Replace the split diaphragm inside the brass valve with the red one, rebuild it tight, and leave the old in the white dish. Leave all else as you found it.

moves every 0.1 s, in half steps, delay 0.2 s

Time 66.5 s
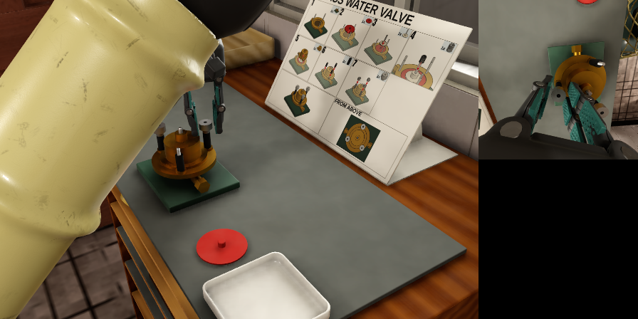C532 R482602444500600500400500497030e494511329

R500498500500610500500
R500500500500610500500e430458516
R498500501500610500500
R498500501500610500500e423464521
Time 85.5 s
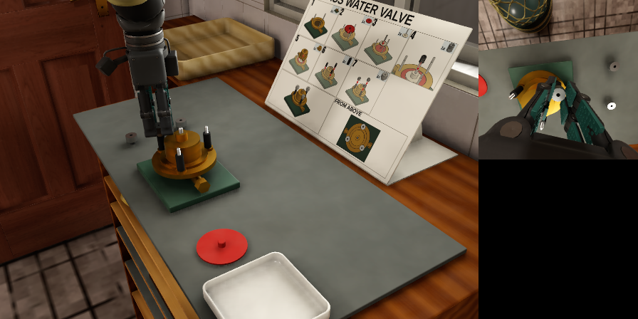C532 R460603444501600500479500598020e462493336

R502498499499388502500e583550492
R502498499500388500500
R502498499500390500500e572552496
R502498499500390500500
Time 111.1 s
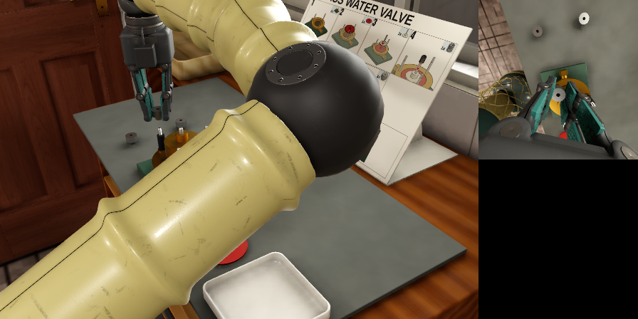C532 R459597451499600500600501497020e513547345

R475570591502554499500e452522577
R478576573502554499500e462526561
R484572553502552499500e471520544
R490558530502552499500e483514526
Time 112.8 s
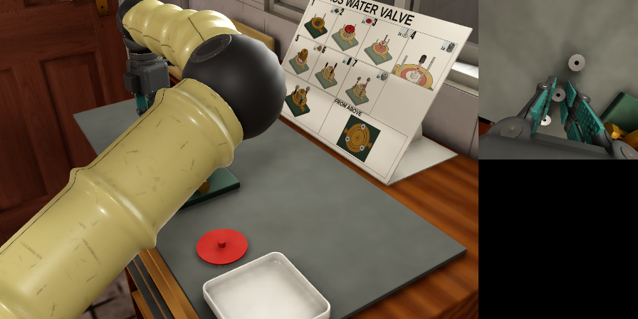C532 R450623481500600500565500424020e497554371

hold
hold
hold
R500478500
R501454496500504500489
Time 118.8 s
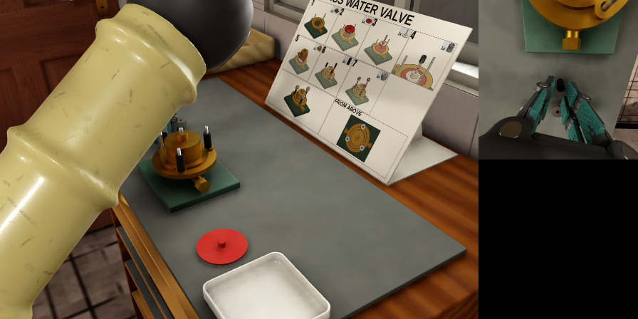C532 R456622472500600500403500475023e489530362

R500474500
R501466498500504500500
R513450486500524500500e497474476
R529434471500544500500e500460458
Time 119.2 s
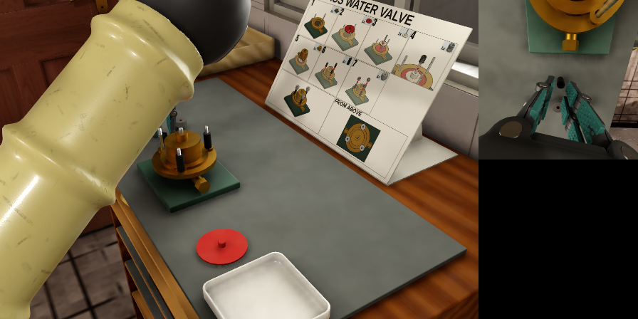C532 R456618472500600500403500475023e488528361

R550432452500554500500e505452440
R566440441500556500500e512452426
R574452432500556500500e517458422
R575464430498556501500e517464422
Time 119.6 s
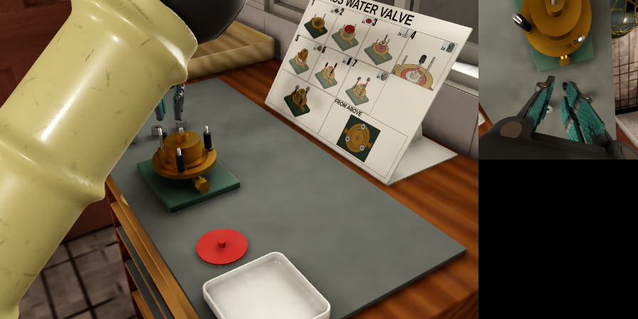C532 R464604464500600500400500508023e488520352

R569478436498554501500e512470434
R558492448498554501500e505474446
R541504463498556501500e496478466
R527510478500552500500e488482481
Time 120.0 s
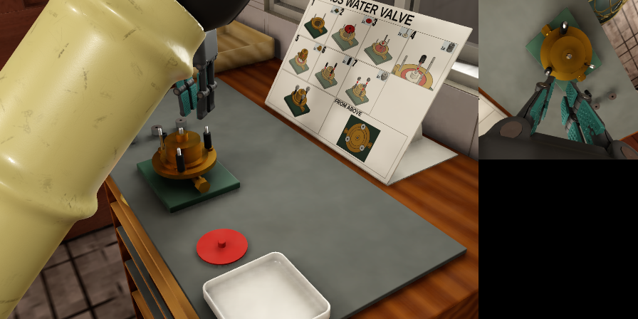C532 R479598450500600501412500547023e491512336

R514508490500532500500e490488493
Re496494499
hold
R498500501
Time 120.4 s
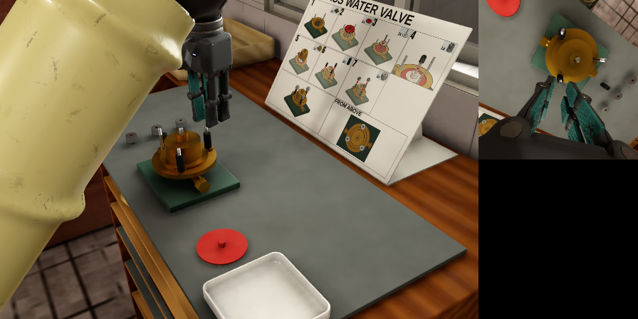C532 R484599446500600501430499571023e490508330

hold
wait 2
R500518500
R501536502
R501540502
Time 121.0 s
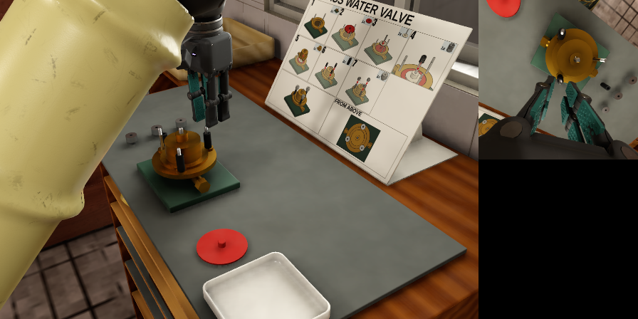C532 R484599446500600500430500571023e490508330

R501530502e507512508
R498518501e506510505
R498512501500500500477e503506503
Re501502502
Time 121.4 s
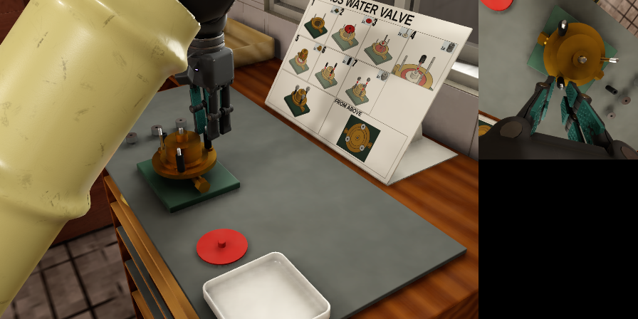C532 R484607446500600500430500571023e491510332

hold
R499500498
hold
hold
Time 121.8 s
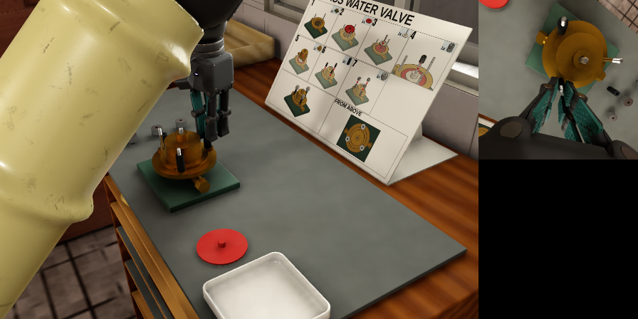C532 R484608446500600500430500571012e491511333

R500490500
R500480500
R498466499
R498460501
R500452500e495488491
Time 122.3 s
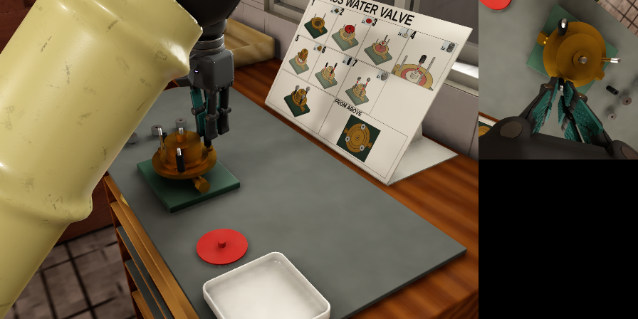C532 R484606446500600500430500571012e491510332

R497452505499494498500e496492495
R482466530499460498500e502514522
R462486563500422500500e508538556
R453514587500406500500e509554581
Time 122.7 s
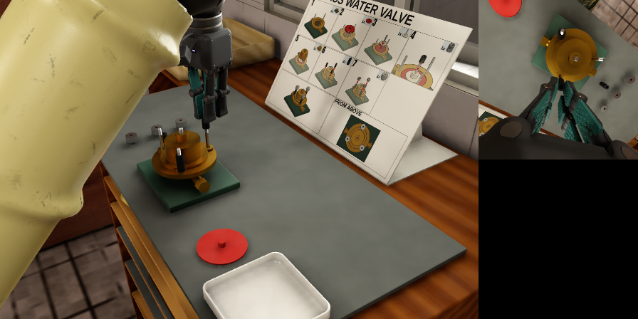C532 R484596446500600500429500570012e490508330

R446538593500402500500e505566594
R447558589500402500500e504574593
R455570580502402499500e505576586
R466574562502402499500e511574566
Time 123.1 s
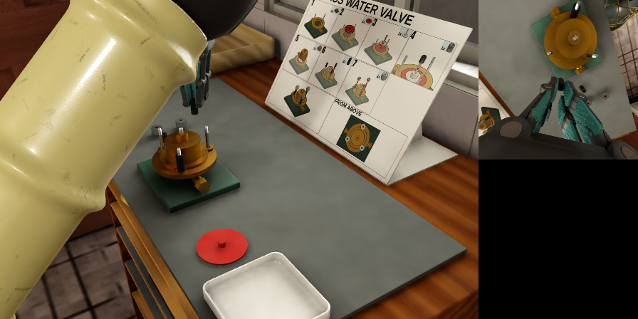C532 R475598463500600499401500514012e491518346

R475572543502402499500e518572547
R486560523502402501500e525562528
R495546510502408501500e527550513
R499524502502444499500e518530505
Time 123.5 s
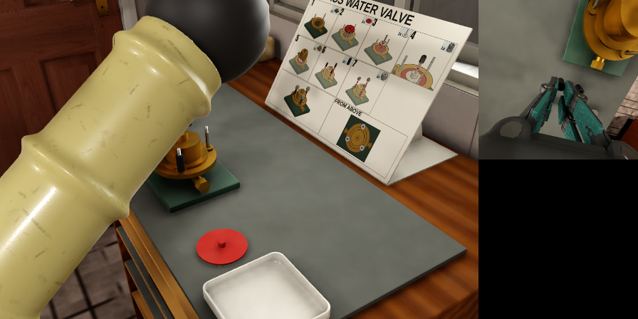C532 R467613476500600499417500444012e493534361

R498508501500480500500e507512502
hold
R499500498500500500500
hold
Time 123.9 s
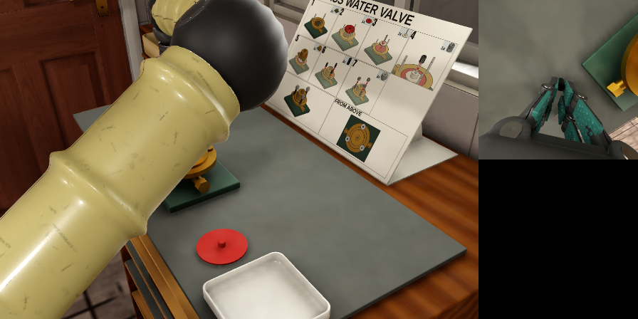C532 R467619478500600500449500414012e497541363

R500500500
hold
hold
R500508500
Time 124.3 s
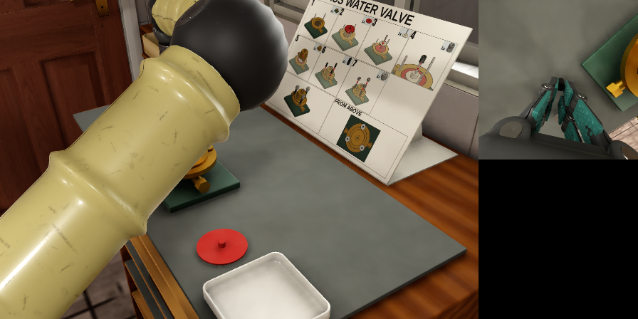C532 R467619477500600500449500414012e497541363

R500514500
R500516500
R500510500500500500514
R500504500500500500510
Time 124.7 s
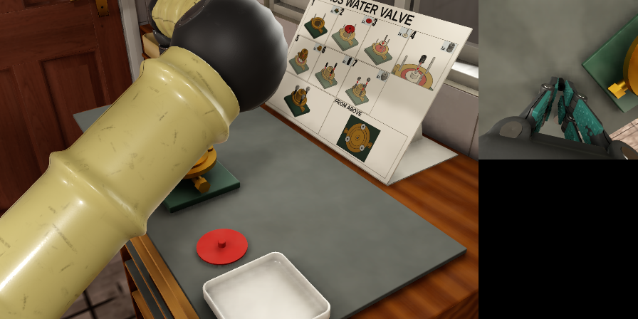C532 R467621478500600500449500414012e497542363

R500504500
hold
hold
hold
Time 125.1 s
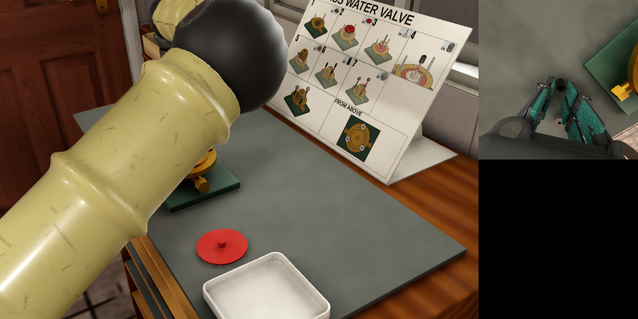C532 R467622478500600500449500414022e497542363

hold
R500484500
R500466500
R498448499
R498440494500494500500e497482488
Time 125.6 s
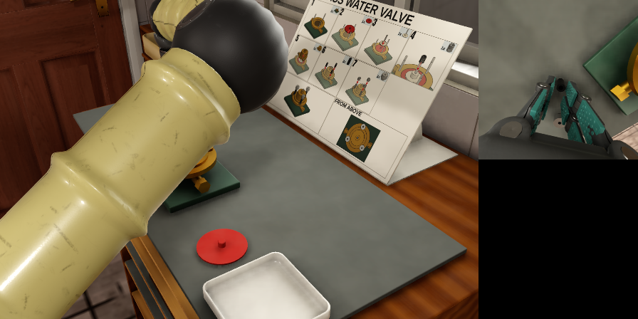C532 R467621478500600500449500414022e497542363

R502434470500460500500e518486468
R505434438500422500500e537488443
R506440408500406500500e553488420
R507450388500402500500e562496407
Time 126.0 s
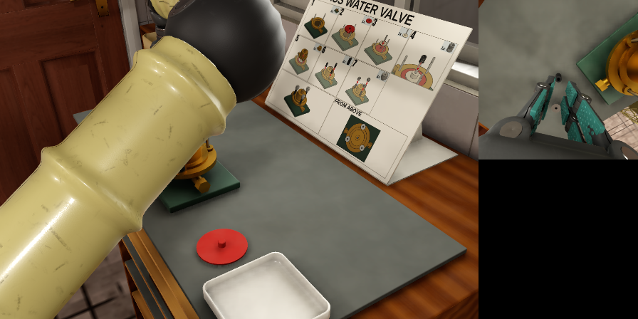C532 R467609475500600500460500408022e497538359

R506462379499402498500e564504400
R508470377498402499500e562514400
R507478375498402501500e559520401
R506486377498402501500e555528403
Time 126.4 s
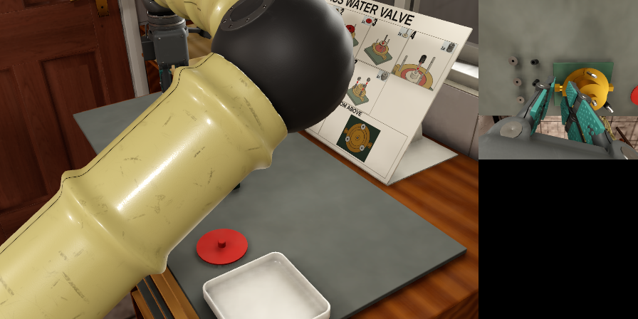C532 R468598453500600501531501405022e510536340

R506498394498402501500e549538419
R505512417496410499500e541542440
R503522453496444499500
R499524484496478501500
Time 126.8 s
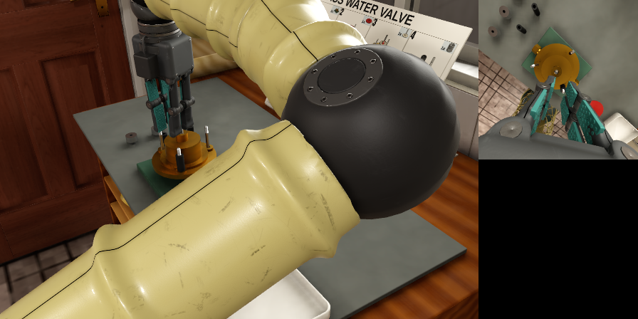C532 R469594427500600502587501450022e522542319

R498520499
R499514502
hold
hold
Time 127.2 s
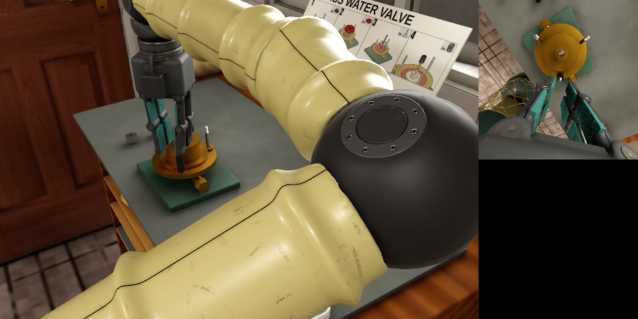C532 R470599421500600500597500474022e525547315

hold
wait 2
R498518501
R496534501
R499538502
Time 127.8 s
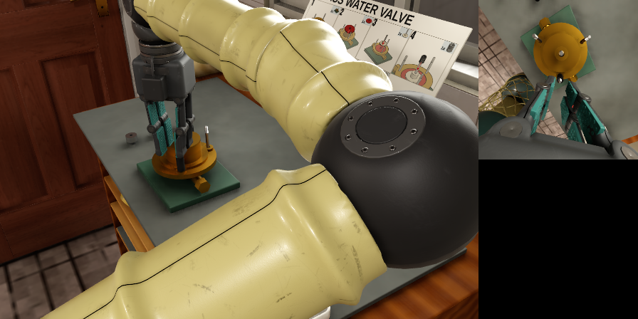C532 R470599421500600500596500474022e525547315

R498530501
R498522499e507514502
R500512500502500499478
hold
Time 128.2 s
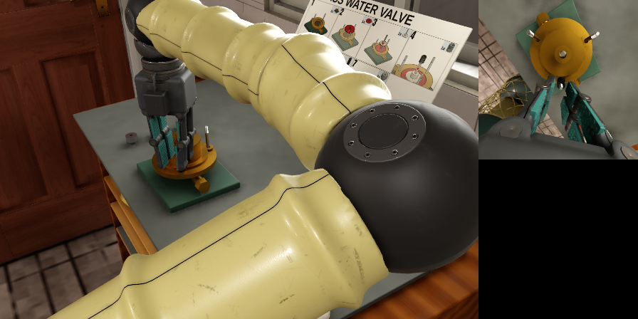C532 R469607421500600500596500474022e526549316

R498500501
R498500501
hold
hold
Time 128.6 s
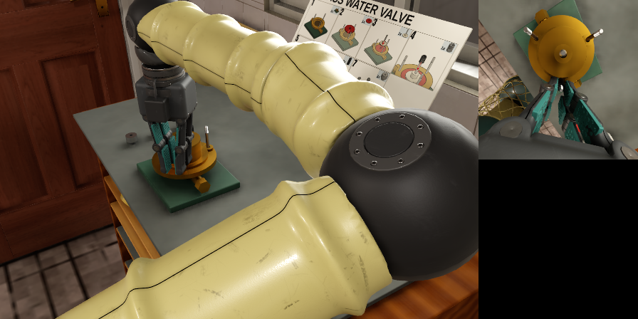C532 R469608421500600500596500474013e527551316

hold
R498490501
R498478501
R498466501
R500460500
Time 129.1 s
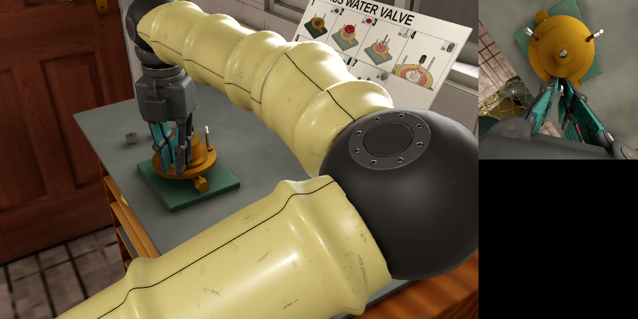C532 R469608421500600500596500474013e527550316

R499454498e493486498
R495452504498502501500e491484505
R471462536498516501500e474474541
R444478571500530500500e458466577
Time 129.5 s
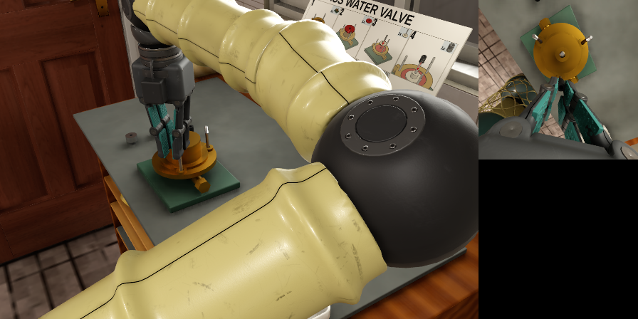C532 R469599421500600500596500473013e525547315

R424500597499534498500e447470603
R421518607502536499500e439476612
R420536605502536499500e438490610
R424548597502536499500e441500603
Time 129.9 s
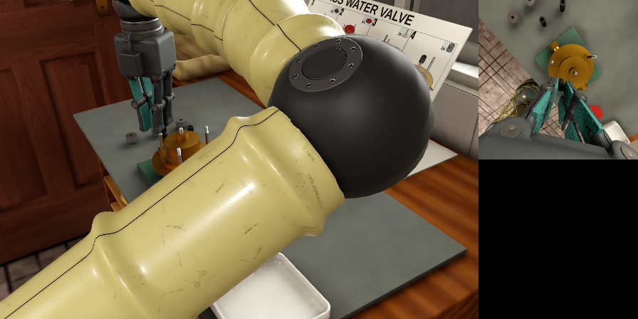C532 R459594435500600499590500457013e517541330

R440562578502538499500e453508583
R459568554502534501500e471514557
R480562525502522501500e490520530
R496552507
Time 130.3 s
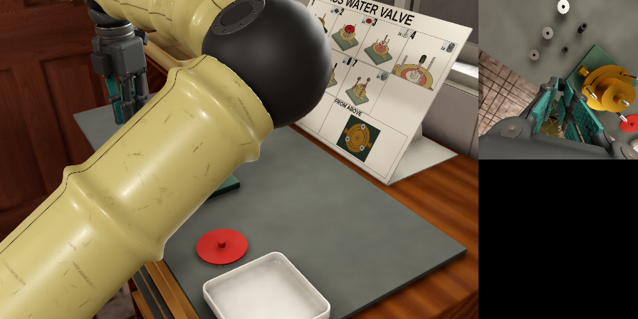C532 R444604455500600499575499434013e504540352

R500542500
R499532498
R499524498
R500514500
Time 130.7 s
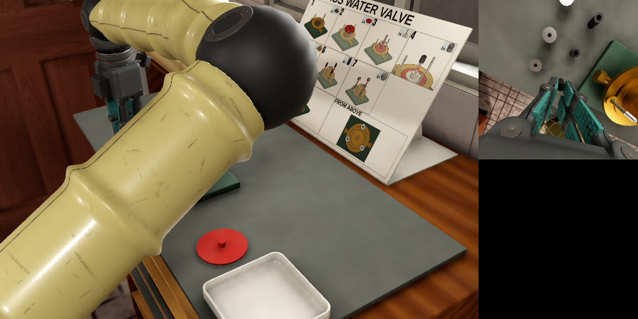C532 R442616458500600499568500427013e503543357

R500506500
R500502500
hold
hold
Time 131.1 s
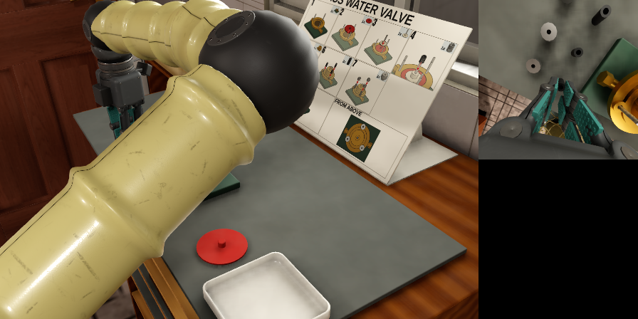C532 R441619458500600500568500427013e504544357

hold
R500508500
R500514500
R500514500
R500508500502500499515e504508501
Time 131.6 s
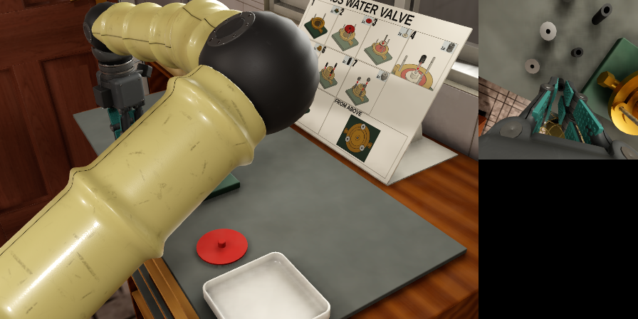C532 R442620458500600500568500427013e504545357

R500504500502500499510
hold
hold
hold
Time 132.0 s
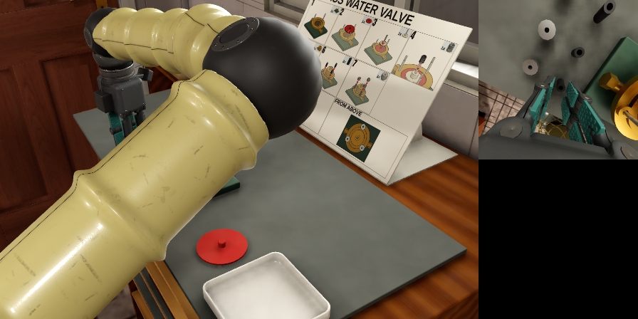C532 R442622458500600500568500427023e504546357

hold
hold
R498484501
R498466501
R498450501
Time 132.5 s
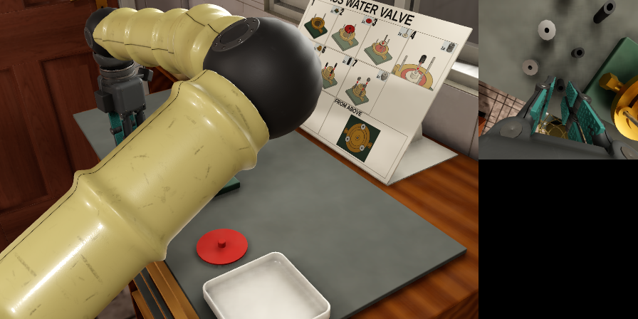C532 R442622458500600500568500427023e504546357

R503440497498502501500e495478489
R522428483498514501500e504472470
R544422466500528500509e515464445
R572428448500536500500e527464423
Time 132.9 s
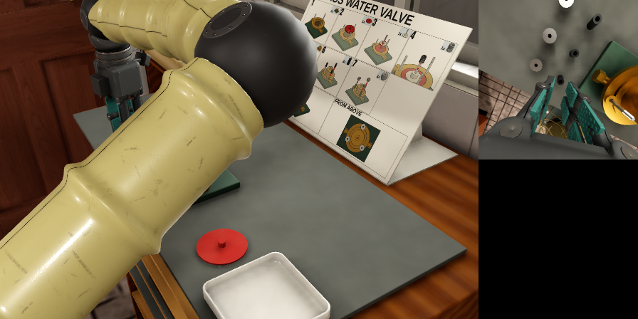C532 R442612458500600500568500426023e503542355

R590442436500538500500e536472410
R592464436500536500500e538484410
R582480440498536501500e533492421
R562498455498536501500e523496443
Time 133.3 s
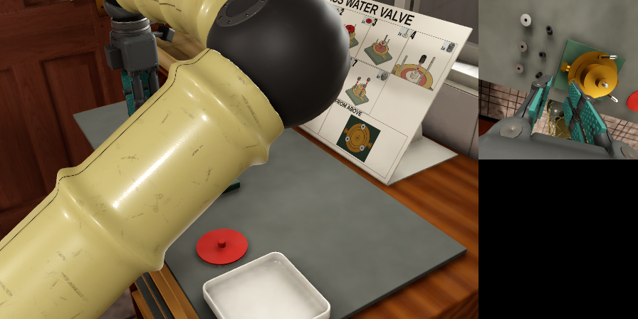C532 R456597448500600501548500412032e508535340

R540510474499534498500e514496463
R519510488499522498500
hold
hold
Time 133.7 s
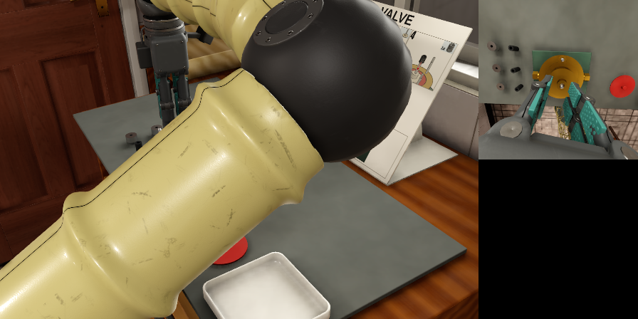C532 R470596438500600501523501403032e514533326

hold
hold
R500520500
R500538500
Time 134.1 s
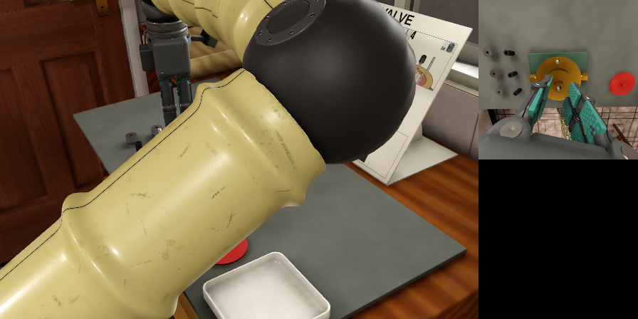C532 R471596438500600500520500402032e514533326

R502538499
R500522500500500500468
R498508499
hold
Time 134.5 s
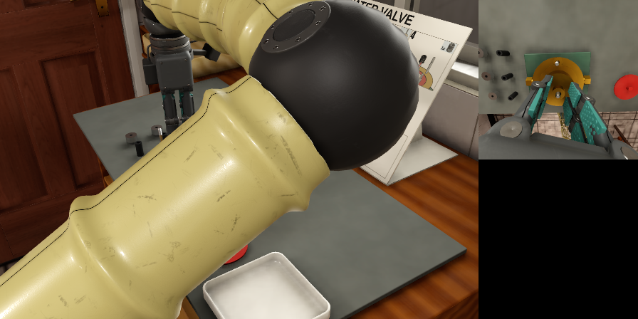C532 R471603438500600500520500402032e515535326

R500500500
hold
hold
R500486500
R500472500
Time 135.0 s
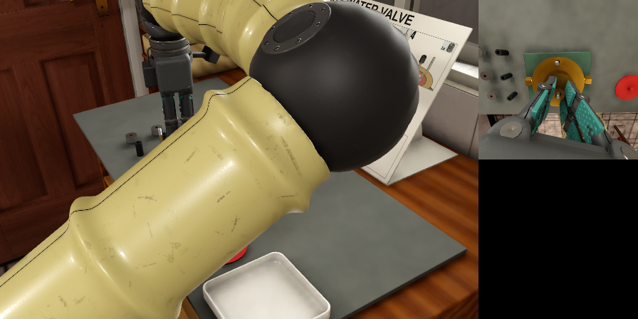C532 R471603437500600500520500402019e515535326

R500454500e493488498
R498442499e491484497
R500432500e488480495
R505432503
